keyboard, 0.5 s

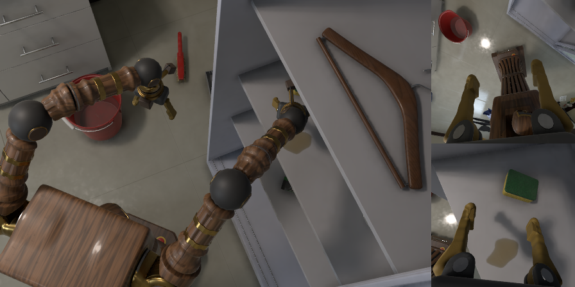R 290 1311 605, 20 79 58, 97 -10 -21, 98. L -128 1264 571, 0 100 0, 93 0 -37, 100. Camera 2291, 4 94 34, 100 -4 0

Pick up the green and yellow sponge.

R> d33 f4 w30 i5 e3 j1
